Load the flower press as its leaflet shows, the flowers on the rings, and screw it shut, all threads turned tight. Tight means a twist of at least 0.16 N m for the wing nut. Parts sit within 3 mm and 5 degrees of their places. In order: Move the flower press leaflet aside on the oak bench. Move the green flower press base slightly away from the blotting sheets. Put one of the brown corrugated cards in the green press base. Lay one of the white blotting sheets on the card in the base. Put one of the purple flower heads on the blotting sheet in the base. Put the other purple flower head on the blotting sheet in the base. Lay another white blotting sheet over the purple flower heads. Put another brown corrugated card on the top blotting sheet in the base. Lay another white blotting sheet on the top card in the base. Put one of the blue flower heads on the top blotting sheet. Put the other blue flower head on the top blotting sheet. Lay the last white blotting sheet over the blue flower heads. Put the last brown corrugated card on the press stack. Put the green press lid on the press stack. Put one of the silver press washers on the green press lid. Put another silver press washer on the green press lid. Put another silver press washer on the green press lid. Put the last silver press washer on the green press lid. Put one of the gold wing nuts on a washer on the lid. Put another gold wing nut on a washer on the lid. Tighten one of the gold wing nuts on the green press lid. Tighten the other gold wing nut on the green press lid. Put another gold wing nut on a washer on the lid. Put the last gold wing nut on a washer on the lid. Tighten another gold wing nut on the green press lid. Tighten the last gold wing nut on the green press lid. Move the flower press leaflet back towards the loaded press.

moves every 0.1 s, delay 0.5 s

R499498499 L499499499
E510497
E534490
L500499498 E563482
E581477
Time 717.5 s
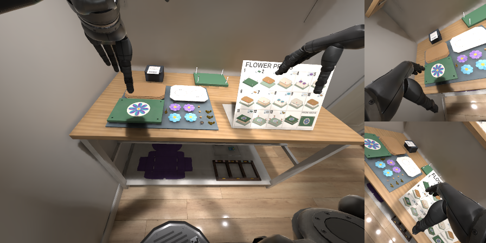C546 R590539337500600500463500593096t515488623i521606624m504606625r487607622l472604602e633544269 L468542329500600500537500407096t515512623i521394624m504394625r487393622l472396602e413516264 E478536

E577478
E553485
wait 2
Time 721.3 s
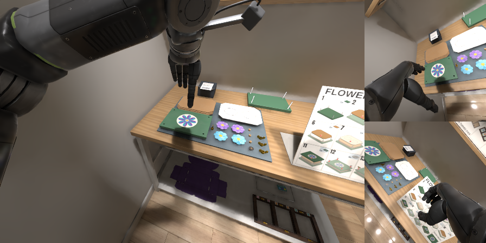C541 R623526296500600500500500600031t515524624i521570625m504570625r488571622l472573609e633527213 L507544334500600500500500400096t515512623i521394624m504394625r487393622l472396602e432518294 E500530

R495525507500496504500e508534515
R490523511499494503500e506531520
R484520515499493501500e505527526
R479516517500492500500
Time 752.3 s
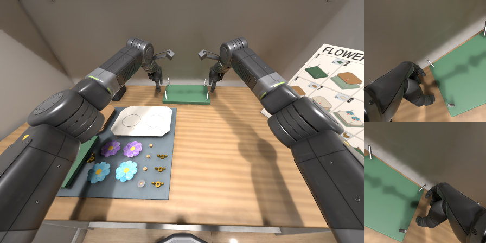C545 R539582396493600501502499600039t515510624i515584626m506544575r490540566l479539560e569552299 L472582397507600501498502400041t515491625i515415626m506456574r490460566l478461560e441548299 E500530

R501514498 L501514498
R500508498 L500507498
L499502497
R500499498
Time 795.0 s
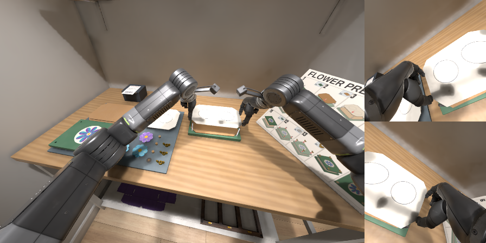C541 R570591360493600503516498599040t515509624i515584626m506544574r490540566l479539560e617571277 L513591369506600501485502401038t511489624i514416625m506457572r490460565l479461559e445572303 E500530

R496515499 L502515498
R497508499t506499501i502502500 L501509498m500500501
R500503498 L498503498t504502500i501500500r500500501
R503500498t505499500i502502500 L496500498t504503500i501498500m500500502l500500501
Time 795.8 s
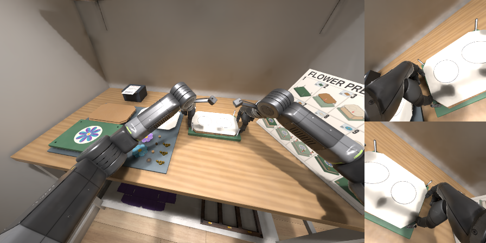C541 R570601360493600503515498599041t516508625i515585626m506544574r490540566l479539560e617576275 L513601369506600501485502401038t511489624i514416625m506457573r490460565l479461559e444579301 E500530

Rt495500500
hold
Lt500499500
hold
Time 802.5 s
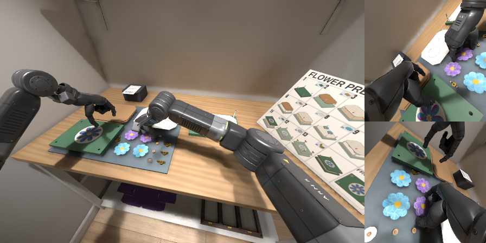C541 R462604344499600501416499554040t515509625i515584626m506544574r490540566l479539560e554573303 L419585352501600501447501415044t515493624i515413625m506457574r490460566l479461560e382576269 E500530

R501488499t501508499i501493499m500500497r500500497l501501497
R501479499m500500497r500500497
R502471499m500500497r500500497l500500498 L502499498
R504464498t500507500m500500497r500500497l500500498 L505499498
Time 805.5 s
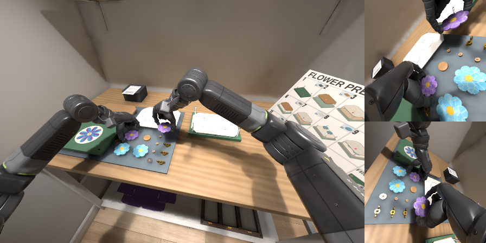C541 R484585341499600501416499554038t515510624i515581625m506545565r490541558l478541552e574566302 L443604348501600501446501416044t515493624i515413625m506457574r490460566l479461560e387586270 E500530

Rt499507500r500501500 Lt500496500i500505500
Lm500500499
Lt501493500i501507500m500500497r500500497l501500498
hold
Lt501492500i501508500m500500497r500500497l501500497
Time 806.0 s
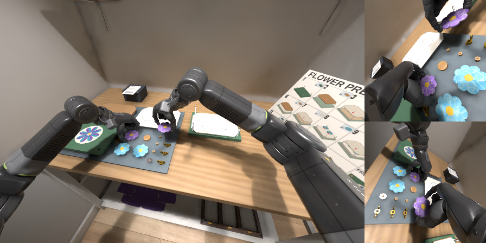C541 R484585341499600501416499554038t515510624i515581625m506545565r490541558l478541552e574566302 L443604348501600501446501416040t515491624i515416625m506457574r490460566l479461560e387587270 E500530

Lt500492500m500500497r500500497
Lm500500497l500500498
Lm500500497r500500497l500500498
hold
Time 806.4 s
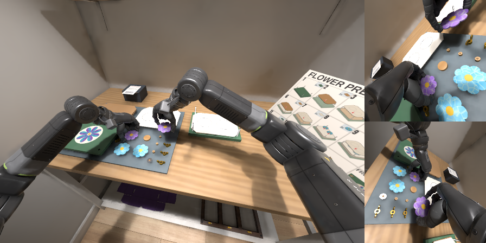C541 R484585341499600501416499554038t514510625i515581625m506545565r490542558l478541552e574566302 L443604348501600501446501416038t515490624i515418625m506456573r490460565l479461559e387587270 E500530

L501495499m500500497r500499498l501499498
L501488499
R502499499 L502477500
R503499499500501500500 L503467500m500499499r500499499l500499499
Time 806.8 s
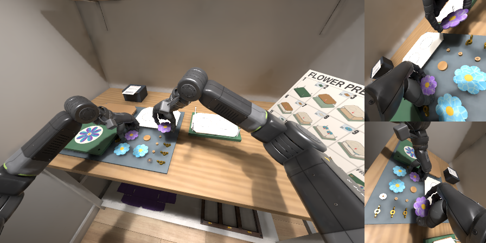C541 R484585341499600501416499554038t514510625i515581625m506545565r490542558l478541552e574566302 L443604348501600501446501416037t515490625i515419626m506456569r490460561l479461556e387587270 E500530

R511499502500503500500 L510461502
R522499506500506500500 L522461506e515482525
R536499511500510500500 L536470511r499499499
R548499515500514501500 L547482515
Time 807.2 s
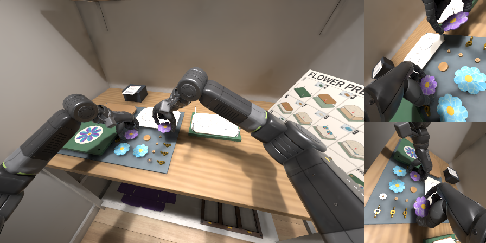C541 R484585341499600500416499554038t514510625i515581625m506545565r490542558l478541552e574566302 L443602348501600501446501416037t515489625i515419626m506456565r490460559l479460553e387586270 E500530

R555498518500516501500 L554492517
R557499518500517501500e536499486 L556497518
R556499518500517500500t501507500 L555499518
R555499518500517500500 L555499517
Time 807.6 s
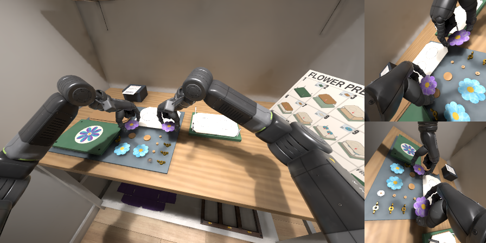C541 R490585343499600501419499558038t514510625i515581625m506545565r490542558l478541552e577566302 L449588350501600501446501416038t515489625i515419626m506455565r490459558l479459553e391580277 E500530

R555499518500517500500 L555499517501499500500
R556499519500517501500 L556499518
R557499519500517501500 L556499518
R556498519500516500500 L555499518
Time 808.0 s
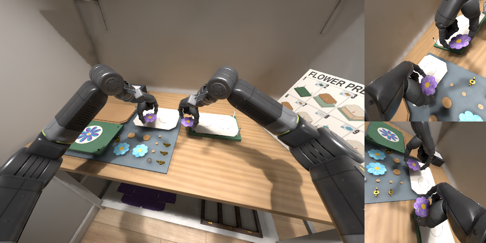C541 R510585350498600501433498574038t514510625i515581625m506545565r490542558l478541552e590567297 L469585357501600500446501416038t515489625i515419626m506455565r490458558l479459552e404577289 E500530

R551503516500515500500 L550499516
R542510513500513500500e515502488 L542498514
R529516509500509500500e511503491 L528499509
R514516505501505499500 L514499504
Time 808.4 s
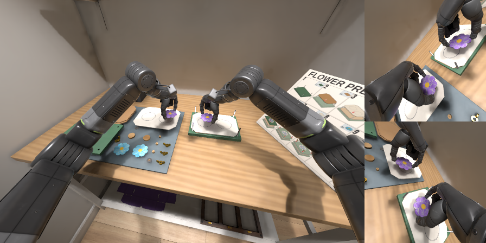C541 R532585358497600501452498588038t515510625i515581625m506545565r490542558l478541552e601567291 L491585365500600500446501416038t515489625i515419626m506455565r490458558l479459552e422574298 E500530

R503513501 L503499501
R498506499
hold
R499499499 Lt502492499i500507499
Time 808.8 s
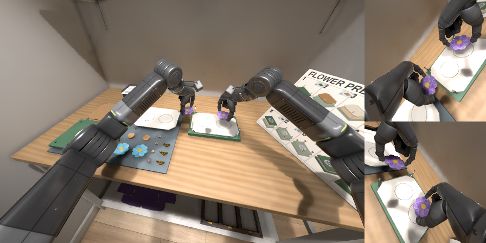C541 R551588364497600501470498595038t515510625i515581625m506545565r490542558l478541552e608567285 L509585371500600500446500416038t515489625i515419626m506455565r490458558l479459552e440569303 E500530

hold
R499499499
hold
hold
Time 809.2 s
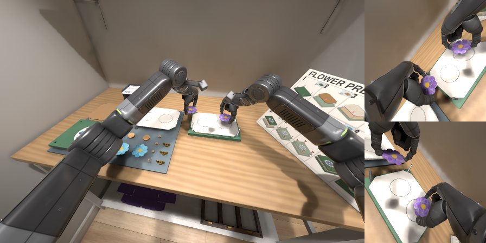C541 R553592365497600502473497596038t515510625i515581625m506545565r490542558l478541552e610569283 L512585372500600501447501416038t515489625i515419626m506455565r490458558l479459552e444568303 E500530

Lt500493500
R498498499 L498498499
L497499499
R497498499
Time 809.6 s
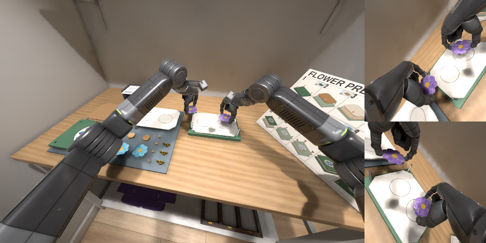C541 R553593365497600502473497596038t515510625i515581625m506545565r490542558l478541552e610569283 L512585372500600501447501416037t516489624i515418625m506455565r490458558l479459552e444568303 E500530

L498499498
hold
Lt499492500
R499499499
R500503498
R500508498500500501500
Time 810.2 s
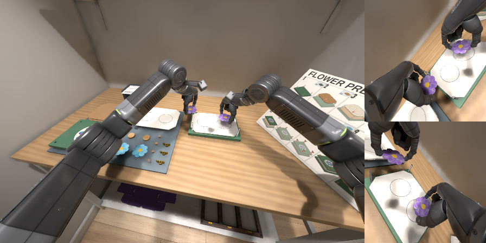C541 R553592365497600502473497596038t515510625i515581625m506545565r490542558l478541552e610569284 L511585372500600501447501416038t516489624i515419625m506455565r490458558l479459552e443568303 E500530

R500512497
R499513498500501501500
R499512498
R499509499t501506500i500495500
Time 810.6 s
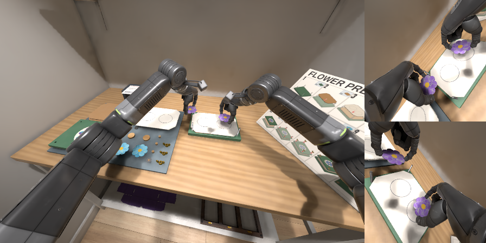C541 R553593365497600502473497596038t515510625i515581625m506545565r490542558l478541552e610569284 L511585372500600501447501415038t515489625i515419625m506455565r490458558l479459552e443568303 E500530

R500505499t500502500i500498500
Rt500499500i500501500
R499499499i500501500
Rt500498500i500502500
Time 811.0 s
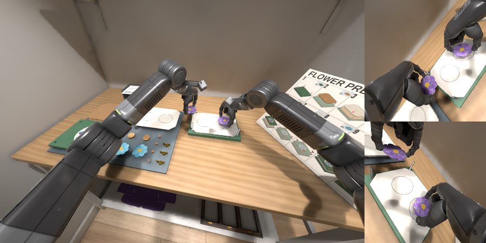C541 R553597364496600502473497596038t515510625i515581625m506545565r490542558l478541552e611571282 L511585372500600501447501415038t515489625i515419625m506455565r490458558l479459552e443568303 E500530

Rt500498500i500502500
Rt500496500i500504500
Rt500497500i500504500m500499503r500500502l500499502
Rt500499500i500503500m500499506r500500504l500499504
Rm500500506r500500504
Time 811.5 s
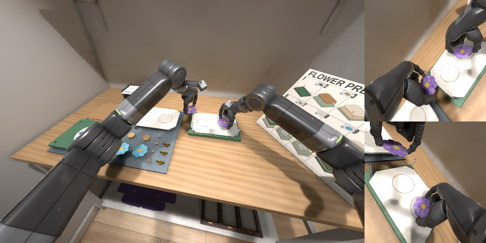C541 R553600364496600502473497596040t515509625i515583625m506545565r490542558l478541552e611572282 L511585372500600501447501416038t515489625i515419625m506455565r490458558l479459552e443568303 E500530

Rm500500506r500500503l500500503
R499494499r500500502
R500487499r500500502l500500502
R501476499m500500501 L500499499
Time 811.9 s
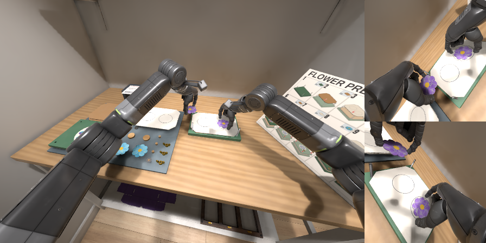C541 R553600364496600502474497596045t515505625i515587625m506544565r490542558l478541553e611572282 L511585372500600501447501416038t515489625i515419625m506455565r490458558l479459552e443568303 E500530

R503469498r500499501l501500501 L503499498
R513468497r500499501 L514498496
R526472495l501499501 L526498494
R539482493r500499501 L539501492501500500500e527492500
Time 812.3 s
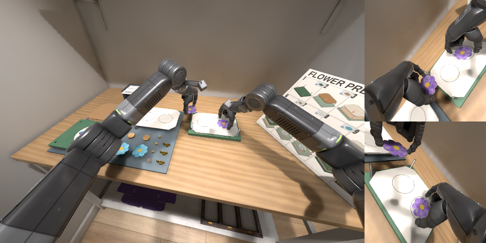C541 R553600364496600502473497596045t515506625i515588625m506544573r490542563l478540557e611572282 L511585372500600501447501416038t515489625i515419625m506455565r490458558l479459552e443568303 E500530

R543491491 L543505492e526487500
R533498493r500499501 L534515493e516490499
R517498496r500500501 L517525496e503496500
R503499499 L503528498e494502500
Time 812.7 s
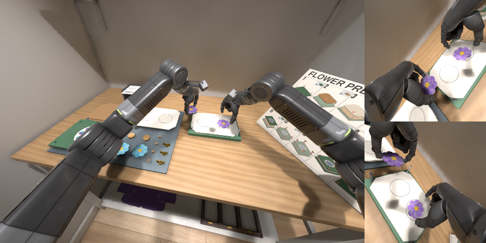C541 R555589364496600502473497596045t515506625i515588625m506544574r490541564l478540558e612568283 L513585371501600501447501415038t515489625i515419625m506455565r490458558l479459552e445568303 E500530

L498524499e494506499
R499498499 L499516499e498507499
L500512498t500494500i501506500e500507499
L499507499t500498500i500502500
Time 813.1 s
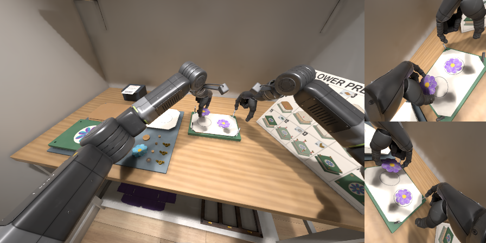C541 R570585362496600502474497596045t515506625i515588625m506544574r490540566l479539559e618566276 L528588369500600502446501416038t515489625i515419625m506455565r490458558l479459552e454564303 E500530

L499502499t500501500i500499500
Lt500501500i500499500
Lt500502500i500498500
R499499499 Lt500502500i500498500
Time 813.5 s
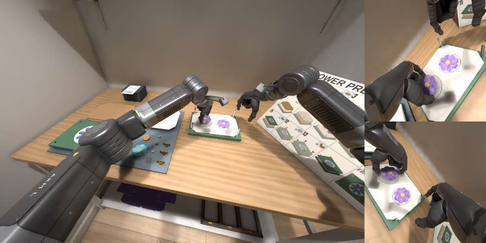C541 R571585362496600502473497596045t515506625i515588625m506544574r490540566l479539559e619566275 L530597368501600502447502415038t515489625i515419625m506455565r490458558l479459552e452565303 E500530

Lt500504500i500495500m500500501r500500501l500500501
Lt500503500m500501505r500500503l500502503
Lm500500506r500500504l501502503
Lm500500506r500500504l500501502
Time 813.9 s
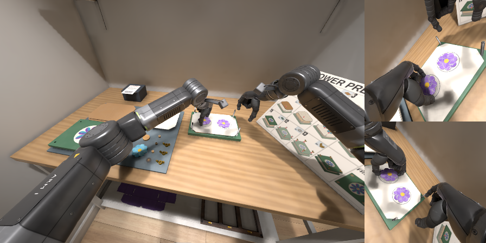C541 R572585361496600502473497596045t515506625i515588625m506544574r490540566l479539559e619566275 L530600368500600502447502415040t515491625i515417625m506455565r490458558l479459552e452566303 E500530

Lm500500504r500499503l500500502
Lm500501503r500500502
Lr500500502l501500502
hold
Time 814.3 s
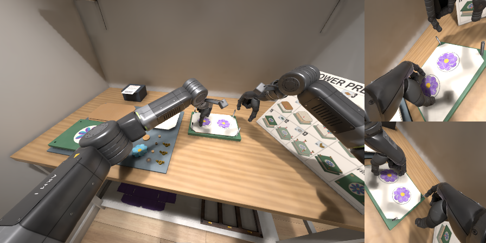C541 R572585361496600502473497596045t515506625i515588625m506544574r490540566l479539559e619566275 L529600368500600502447502415045t515494625i515412625m506456566r490459559l478460554e452566303 E500530

Ll501500502
Lr500501501
L499495499
L499489499r500501501
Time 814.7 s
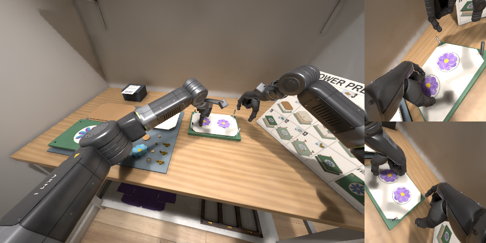C541 R572585361496600502473497596045t515506625i515588625m506544574r490540566l479539559e619566275 L529600368501600502447502415046t515495625i515412625m506457574r490458564l478461558e452566303 E500530

R497498499 L497480499
R494498499500501500500 L492471500500499499500
R486499500500503500500t500503500i500496500 L482467501500497499500t500497500i500504500
R476499502500505500500 L468471503500495499500
R466499503500507500500e484497517 L456481505500493499500t500497500
R459498504500509500500t500502500i500496500r500500499 L447489506499492499500t500499500i500503500
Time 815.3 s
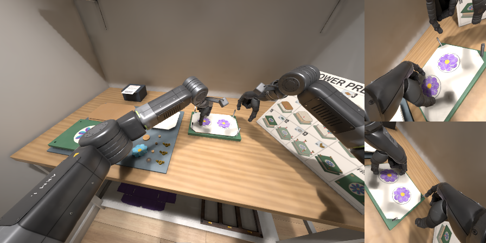C541 R572585361496600502473497596045t515506625i515588625m506544574r490540566l479539559e619566275 L530597368501600502447502415046t515495625i515412625m506457574r490460566l479461559e452566303 E500530

R457498504500509500500t500499500i500500501r501500500 L444496506499492499500t500497500i500505500m500500498r500500498l500500498e461501497
R456499503500509501500t500500499i500499500r501500500 L443499506499492499500t500499500i500499500m500500501r500500501l500500501e460502495
R457498504500509501500t500501500i500502500r500500501 L444499507500492499500i500498500r500500501l500500501
R456498504500510501500t500501500r499500500 L444498506499491499500
